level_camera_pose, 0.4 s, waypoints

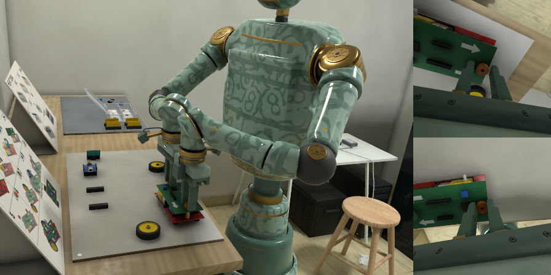R -62 489 1006, 0 100 2, -49 -2 87, 18. L -5 489 877, 0 100 -1, 49 -1 -87, 28. Base. Camera 1410, 3 33 94, 100 -9 0
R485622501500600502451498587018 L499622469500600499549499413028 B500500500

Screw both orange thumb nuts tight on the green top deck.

R485622501500600502523499597010 L499622469500600499476499403010
